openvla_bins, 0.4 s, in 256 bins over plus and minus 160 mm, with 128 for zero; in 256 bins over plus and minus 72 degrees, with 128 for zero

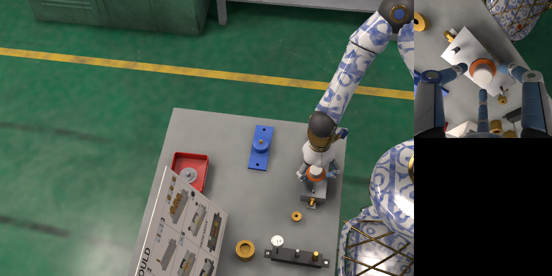R 323 94 1665, 9 52 85, 9 85 -53, 64, tips 0 -40 146, 35 20 146, -35 20 146. Base. Camera 1558, -9 -52 -85

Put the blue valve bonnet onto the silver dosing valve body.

126 116 108 128 128 128 115 128 128 128 128 128 128 128 128 128 128 128 128
